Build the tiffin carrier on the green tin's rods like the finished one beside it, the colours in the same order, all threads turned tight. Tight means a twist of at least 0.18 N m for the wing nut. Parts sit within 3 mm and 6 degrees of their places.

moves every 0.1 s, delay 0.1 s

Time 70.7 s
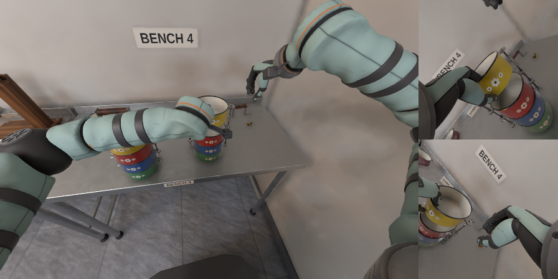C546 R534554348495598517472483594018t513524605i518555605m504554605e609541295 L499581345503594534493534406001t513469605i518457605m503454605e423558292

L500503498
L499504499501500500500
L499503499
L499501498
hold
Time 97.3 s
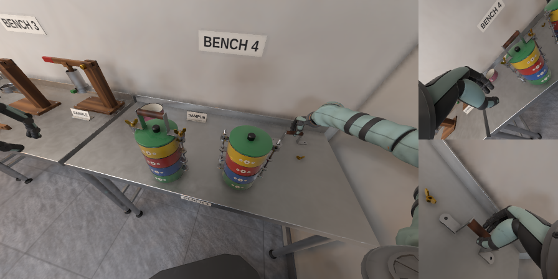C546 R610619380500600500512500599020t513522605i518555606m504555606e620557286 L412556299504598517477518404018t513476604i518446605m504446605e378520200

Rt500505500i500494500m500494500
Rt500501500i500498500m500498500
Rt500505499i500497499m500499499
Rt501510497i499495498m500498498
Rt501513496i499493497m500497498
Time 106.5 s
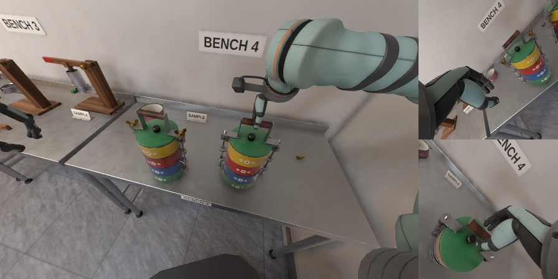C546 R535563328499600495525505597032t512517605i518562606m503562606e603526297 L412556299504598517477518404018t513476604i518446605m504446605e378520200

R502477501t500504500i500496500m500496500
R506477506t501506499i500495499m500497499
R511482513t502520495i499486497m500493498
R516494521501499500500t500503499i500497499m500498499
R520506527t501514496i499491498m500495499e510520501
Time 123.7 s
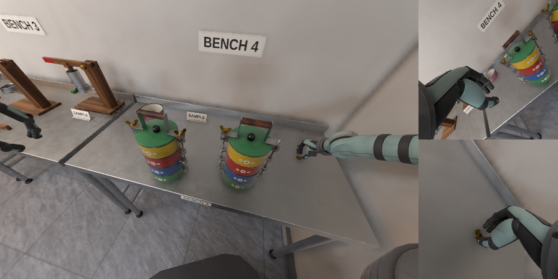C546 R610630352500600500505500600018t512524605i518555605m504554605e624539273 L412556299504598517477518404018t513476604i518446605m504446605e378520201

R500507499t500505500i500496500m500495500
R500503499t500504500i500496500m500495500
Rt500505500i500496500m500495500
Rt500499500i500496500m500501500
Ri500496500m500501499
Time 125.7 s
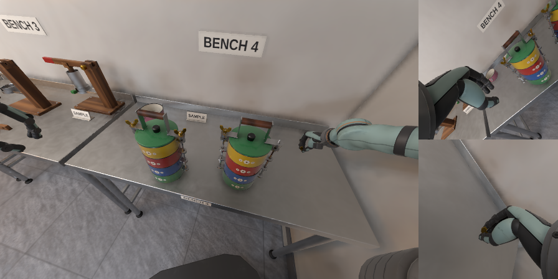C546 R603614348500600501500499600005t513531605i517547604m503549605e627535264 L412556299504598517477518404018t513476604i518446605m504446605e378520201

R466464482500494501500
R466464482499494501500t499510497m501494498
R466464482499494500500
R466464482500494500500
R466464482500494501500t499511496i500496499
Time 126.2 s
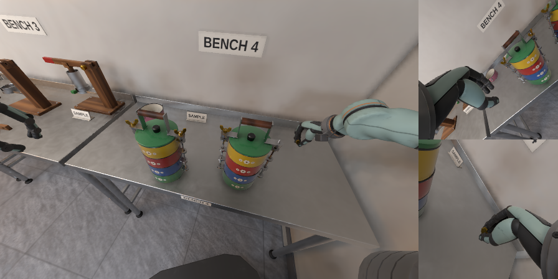C546 R585595339500600500489500599005t512531605i517547604m503550606e628533256 L412556299504598517477518404018t513476604i518446605m504446605e378520201

R466464482499494501500
R466464482499494500500
R466464483500493500500
R467468483500493501500
R469474484499494501500
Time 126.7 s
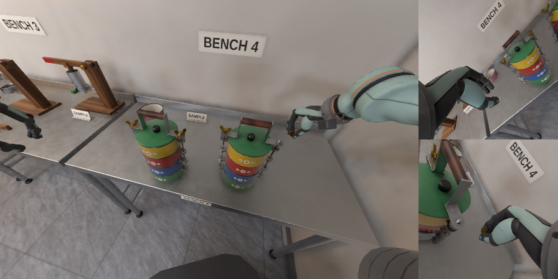C546 R567576330501600501477499597005t512531604i517547605m504550606e628531257 L412556299504598517477518404018t513476604i518446605m504446605e378520201

R474482486499496501500
R480492489500497501500
R488500493500498500500m500492496
R494504496500498500500
R498504498
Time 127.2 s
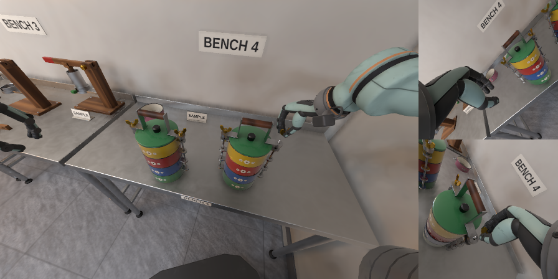C546 R554569323500600500470500595005t512531604i517547605m503550606e626529263 L412556299504598517477518404018t513476604i518446605m504446605e378520201

hold
hold
hold
R500500499
R500501499500498500500
R500503498500496500500
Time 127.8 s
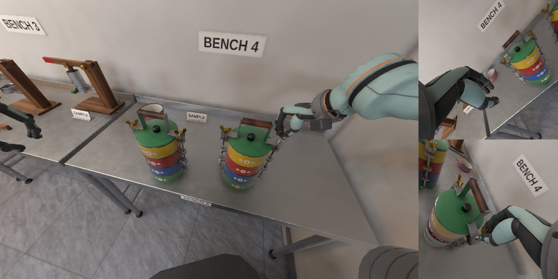C546 R553570323500600500468500595005t512531604i517547605m503549605e625529263 L412556299504598517477518404018t513476604i518446605m504446605e378520201

R500504498500496500500
R500504498500497500500i500497499
R500502498500498500500
R500500498
hold
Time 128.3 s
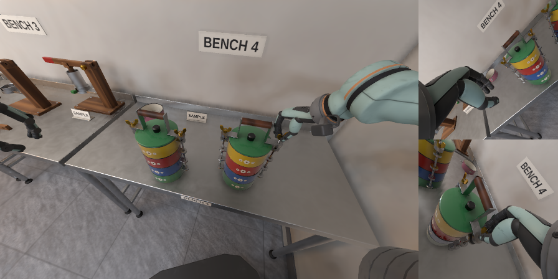C546 R553573323500600500463500593005t512531604i517547605m503549605e626530262 L412556299504598517477518404018t513476604i518446605m504446605e378520201

R500499499
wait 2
R501499499500501501500
R501499499500502501500
R500499499500504500500
R500500499500504500500
R500502499500503500500
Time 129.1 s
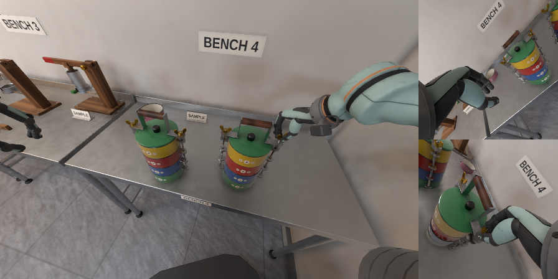C546 R553573323499600500466500594005t512531604i517547605m503549605e626530263 L412556299504598517477518404018t513476604i518446605m504446605e378520201

R500503498
R500502499
R501501499
hold
hold
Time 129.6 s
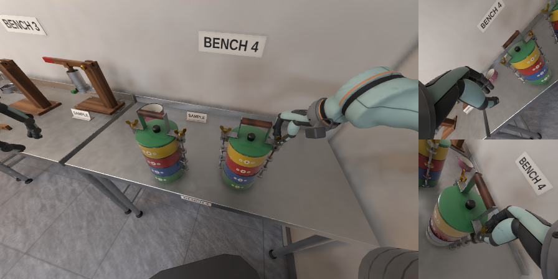C546 R553575322499600500469500595005t512531604i517547605m503549605e626530263 L412556299504598517477518404018t513476604i518446605m504446605e378520201

hold
R500500499
R500501499500501500500
R500501499500504500500
R500500500500509500500
R500500500500513500500
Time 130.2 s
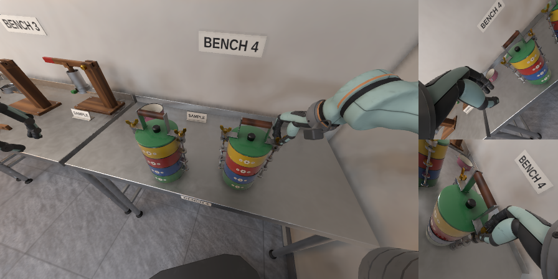C545 R553575322500600500471500596005t512531604i517547605m503549605e626530264 L412556299504598517477518404018t513476604i518446605m504446605e378520201

R500500500500516500500
R501500500500518500500e494501517
R501500500500518500500e494507520
R500500499500514500500
R501500499500510500500
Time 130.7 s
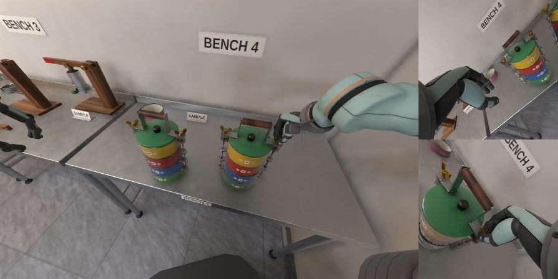C545 R553576323500600500501500600005t511530604i517546605m503549605e623530271 L412557299504598517477518404018t513476604i518446605m504446605e378520201

R501500499500506500500
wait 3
Rt501506498i500499499m501496498
Rt500501500i500500501m500499500
Rt500499500i500501500m500501500
Rt500498500i500502500m500502500
Rt500498500i500503500m500502500
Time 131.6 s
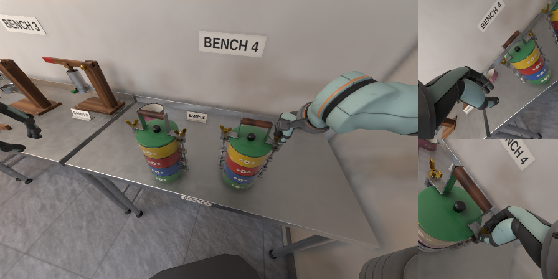C546 R553576323500600500511500599007t511529605i517546605m503551606e622531274 L412556299504598517477518404018t513476604i518446605m504446605e378520201

Rt500497500i500504500m500503500
Rt501492500i500511501m500508500
Rt501490500i500511501m500508500
hold
Rt501496500
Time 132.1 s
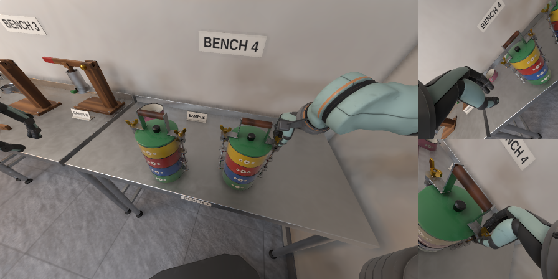C546 R553576323500600500510500599018t511524605i518554605m503556605e622531274 L412556299504598517477518404018t513476604i518446605m504446605e378520201

Ri500502500
hold
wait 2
R500497499
R500494499
R501489499
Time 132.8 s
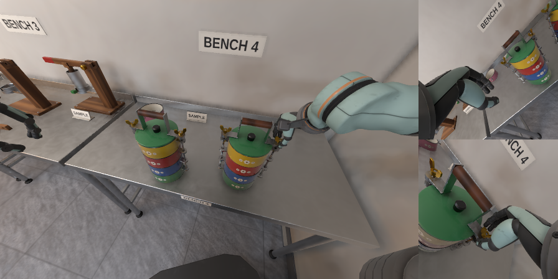C546 R553576323500600500510500599030t512518605i518560606m503561606e622531274 L412556299504598517477518404018t513476604i518446605m504446605e378520201

R502483499
R503481498
R502484498
R502490498
R501495499
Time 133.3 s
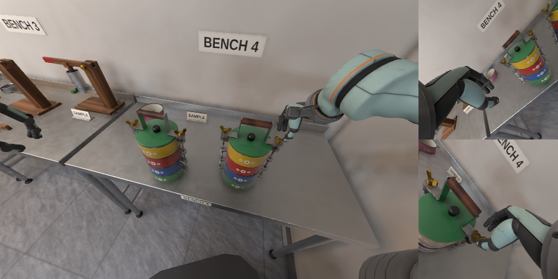C546 R554568323500600500510500599030t512518605i518561606m503561606e622529273 L412556299504598517477518404018t513476604i518446605m504446605e378520201

hold
hold
hold
R500496498 L500496498
R501489498e500495500 L500489497e499492499
R501481498e501487500 L501481497501500500500e497485500
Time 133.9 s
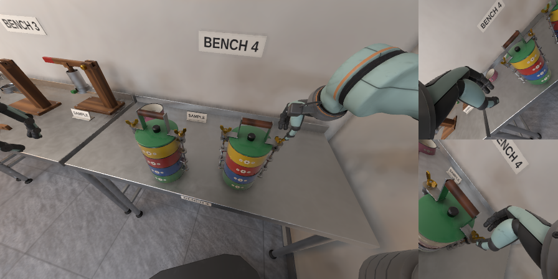C546 R554567322500600500510500599030t512518605i518561606m503561606e622529272 L412556299504598517477518404018t513476604i518446605m504446605e378520200

R501475497501500500500e500481500 L501474497e495483502
R500472497e499480500 L500472497e493487505
R500475499e499482501 L500475499e491492506
R500479501e499482501 L500478500e490496508
R500480501e499482500 L500480501e490498508
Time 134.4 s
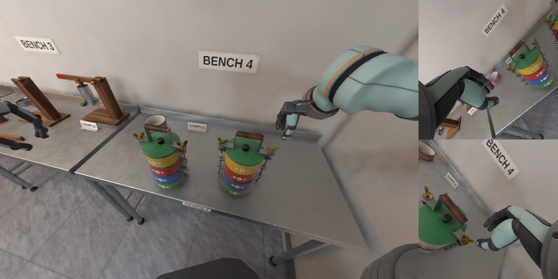C543 R553566328500600501510499599030t512518605i518561606m503561606e621531278 L411555304504598518477519404018t513476604i518446605m504446605e374524207

R500480500e499482500 L500480500e491499509
R500482499e499483501 L500482499e492498509
R500486499499500500500e500483501 L500487499e494494507
L500494500499500500500e497495505
R500499500 Le498501503
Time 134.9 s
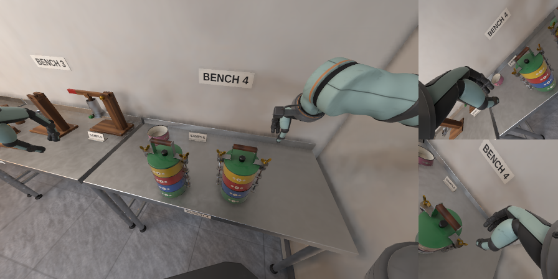C540 R552570334500600500510500599030t512518605i518561606m503561606e619535284 L410559311504598518477519404018t513476604i518446605m504446605e369536216

hold
hold
hold
hold
B499502494
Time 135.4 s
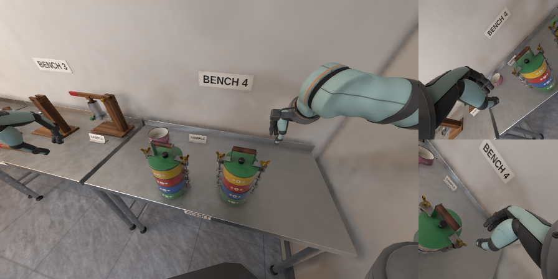C540 R551571335500600500510500599030t512518605i518561606m503561606e619535285 L410560311504598517477517404018t513476604i518446605m504446605e369537217

B498506482
B497511469
B496516457
B495520447
B494524438
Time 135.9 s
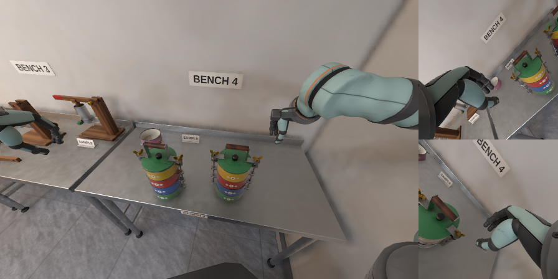C540 R551571335499600500510500599030t512518605i518561606m503561606e618535282 L409560311504598517477517404018t513476604i518446605m504446605e366536219

B494526431
B494527427
B494527426
B494527427
B494526431
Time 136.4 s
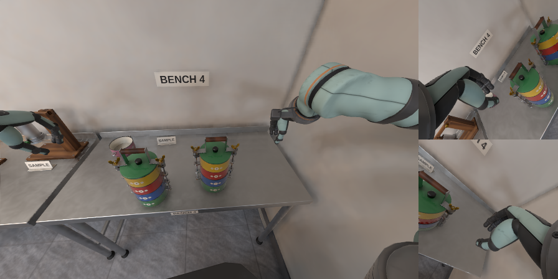C540 R551571335500600500510500599030t512518605i518561606m503561606e619536286 L409560311504598517477518404018t513476604i518446605m504446605e368537218

B494524437
B495520445
B496516456
B497512468
B498507481
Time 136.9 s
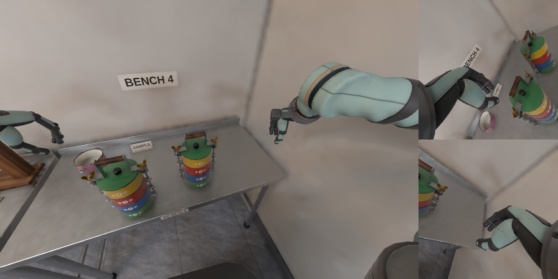C540 R551571335500600500510500599030t512518605i518561606m503561606e620536286 L410560311505598517477518404018t513476604i518446605m504446605e369537219

hold
hold
hold
hold
hold
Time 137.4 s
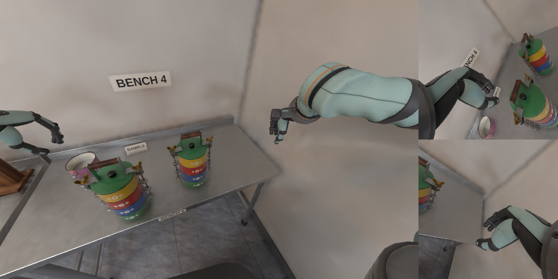C540 R551571335500600500510500599030t512518605i518561606m503561606e619535285 L409560311504598517477518404018t513476604i518446605m504446605e368537218

hold
hold
hold
hold
R495500502501496501500t500502500i500498500m500499500 L506500502500499500500t500504500i500495500m500495500
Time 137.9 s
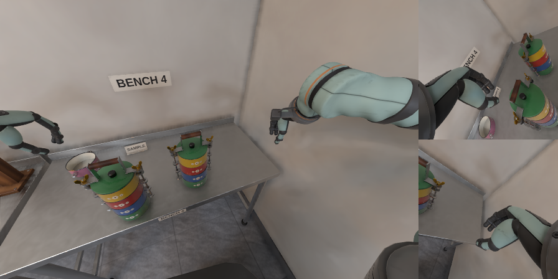C540 R551571335500600500510500599030t512518605i518561606m503561606e619535285 L410560311504598517477518404018t513476604i518446605m504446605e369536218

R488501506502492502500t501508499i500494499m500497499 L512502506499498499500t500510500i500490500m500490500
R480503512503487502500t500502500i500497500m500497500 L519504513498496498500
R474505516504482503500t500501500 L525506518498495498500
R470506519504480504500i500501500 L530507520498494498500
R470505519505479505500 L532507520499494498500
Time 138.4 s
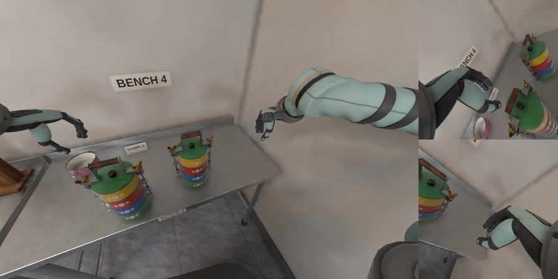C540 R541573341496600504487496599023t513522605i518557606m503558605e617539290 L419563318506599514484515402036t513485604i518436605m504436605e367546233

R470505517505479505500 L532506519499494498500
R470505517505479505500 L531506518498494498500
R470505517504479505500 L530506518498494498500
R469505518503479506500 L530507519498494498500
R469506519503479506500 L530507519499494497500
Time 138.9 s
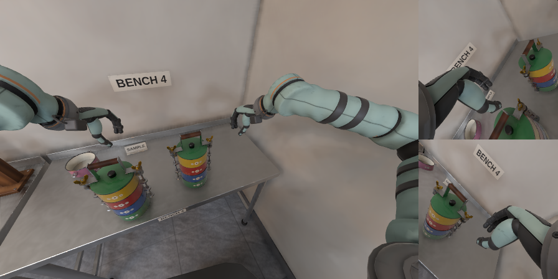C540 R524577352485599507451487586024t513521605i518557605m503558605e611550300 L436567329508599511496511401037t513486604i518436605m504436605e373550256

R470506519503479506500 L530507519499494497500
R470506518503479507500 L529507519499494498500
R471507517502481506500 L529507518499494497500
R478512513502486504500 L530507518499494497500
R486517507502490503500 L530507519499494497500
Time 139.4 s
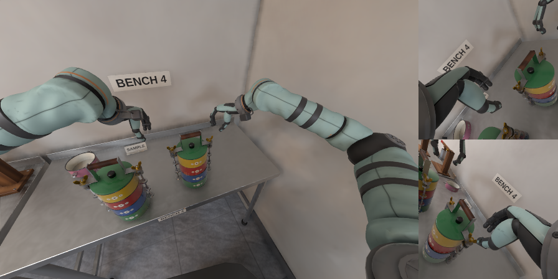C540 R509581361474596502426478564024t513521605i518557605m503558606e599563310 L451572339511599509507508401037t513486604i518436605m504436605e385550274

R494520502 L530507519499494497500e529507526
R499520500500499501500 L530507518499494497500
R500515499 L530507518499494497500
R500507498 L529506519499494497500
R500502498 L529506519500494497500
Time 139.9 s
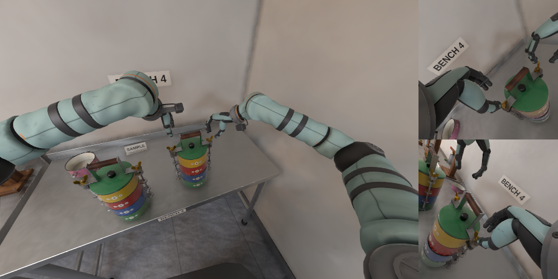C540 R505591363471596501421475557024t513521605i518557605m503558605e596571311 L469577351516599507520504402037t513486604i518436605m504436605e401552288

L528508518500494497500
L523511515500495497500
L517514511500497498500
L509518505500498499500
L502519500
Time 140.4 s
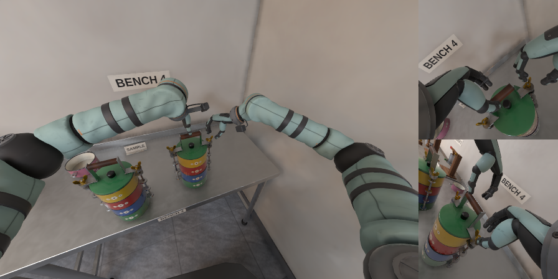C540 R505592363471596501421475557024t513521605i518557605m503558605e596571310 L482584359519598507529501404037t513486604i518436605m504436605e416554295

L498513499
L498507498t500497500i500502500m500503500
Lt500494500i500504500m500505500
L500499499m500505500
Li500504500m500505500
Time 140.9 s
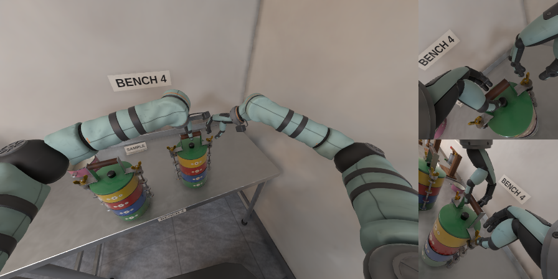C540 R505592363471596501421475557024t513521605i518557605m503558605e596571311 L482590360519598508530502404031t513482604i518438605m504439605e417558295

Lt500496500i500504500m500505500
Li500504500m500505500
Lt500496500i500504500m500505500
Lt500496500i500504500m500505500
Lt500496500i500504500m500505500
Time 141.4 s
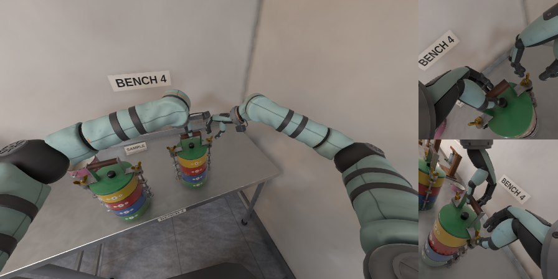C540 R505592363471596501421475557024t513521605i518557605m503558605e596571310 L482590360519598508530502404021t513478604i518443605m504445605e417558295

Lt500496500i500504500m500505500
Lt500501500i500504500m500500499
Li500504500
L499499498t501490497i499504498m500505498
Lt503473489i499514494m500511496
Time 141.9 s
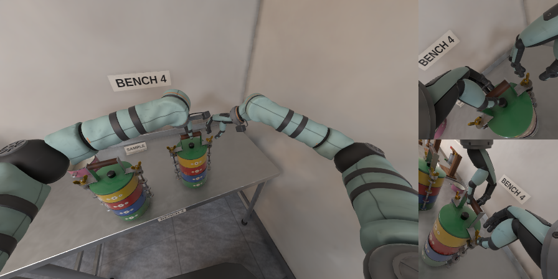C540 R505592363471596501421475557024t513521605i518557605m503558605e596571311 L482589360519598508530502404017t513478605i518448605m504448605e417558295

Lt505460479i498522489m500515494
Lt506459476i499525487m500516492
Li498525487
hold
Lt506461476m505516491
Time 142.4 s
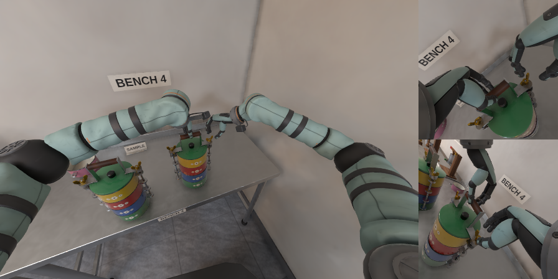C540 R505592363471596501421475557024t513521605i518557605m503558605e596571310 L482589360519598508529502404011t512473604i517449604m499450605e417558295

Lm505517491
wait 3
R499499499
R498499499
Lt504462477
hold
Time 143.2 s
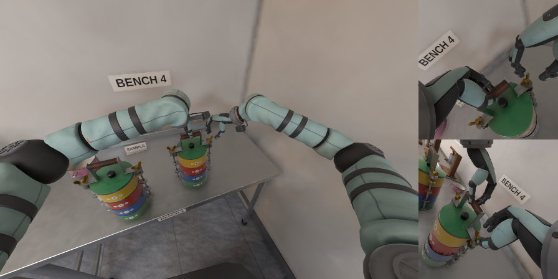C540 R505592363471596501421475557024t513521605i518557605m503558605e596571311 L482589360519598508530502404011t513473604i518449605m503449605e417558296

hold
Rt504501500i500504501m500501500
Rt524512498i501519500m500510502
Rt540529487i503542493m500537501
Rt540544473i504550483m500553494
Rt519552463i504544477m501558479
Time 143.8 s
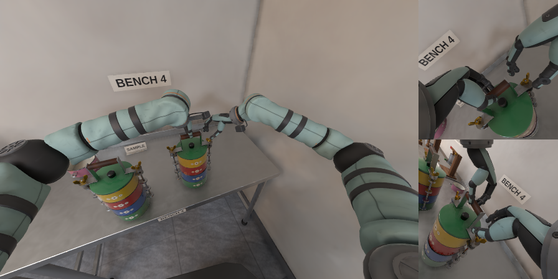C540 R505592363471596501421475557033t543536600i519585604m503578609e596571311 L482589360519598508530502404011t513473604i518449605m503449605e417558296

Rt498543467
Rm501519485
Rt494509493i499501499m500505495
Rt496496504i494482515m499487509
Rt494483510i491454524m499442516
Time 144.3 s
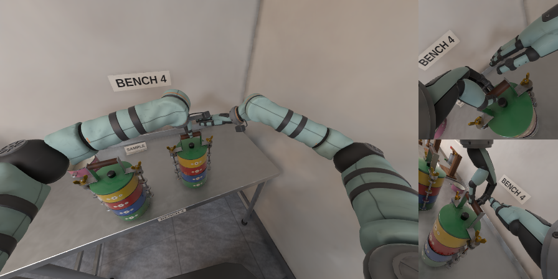C540 R505592363471596501421475557025t551585564i522618584m504626588e596571311 L482589360519598508530502404011t513473604i518449605m503449605e417558296

Rt485471510i494432520m501416490
Rt475463502i498439508m502427468 Lt504462478m501518490
Rt475467495i500461499m503462462
Rt483478495
Ri500494498
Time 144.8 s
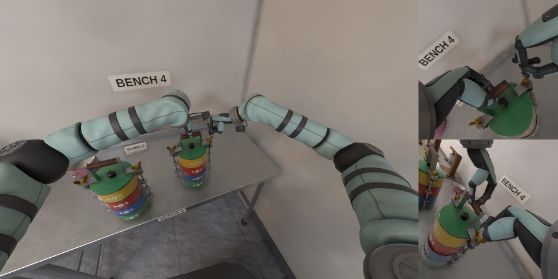C540 R505592363471596501421475557000t525545571i514545606m505537569e596571311 L482589360519598508530502404011t513473604i518449605m504449605e417558296

Ri501497499m500500495
R499499498t498499499
R499501498t499499499 L499501499
R499505499t499499499 L499504499
R499509499t499500498 L500506498
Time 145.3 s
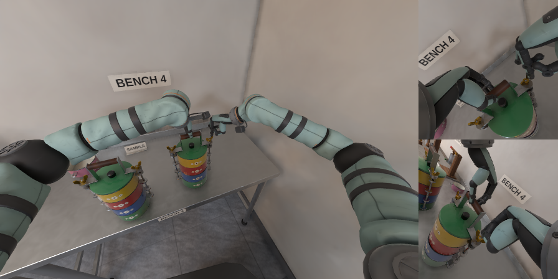C540 R504593363471596501421475557000t520537570i515540604m505537563e596572311 L482590360519598508530502405011t513473604i518449605m504449605e417558296

R498511499 L500508499
R498512500 L499509499
R498510500t499501499 L499509499t505461476m500516492
R499507500
R499504500
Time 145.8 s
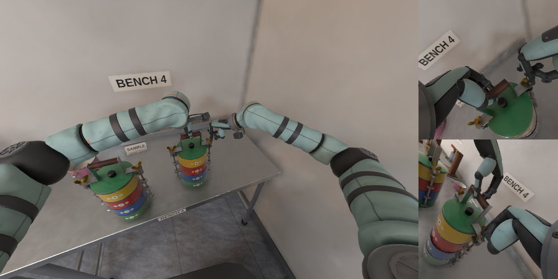C540 R504599364471596501421475557000t518537568i515539604m505537563e595575311 L482590361519598508530502404011t513473604i518449605m501449605e416559296

L499509499
hold
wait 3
R499499501
hold
hold
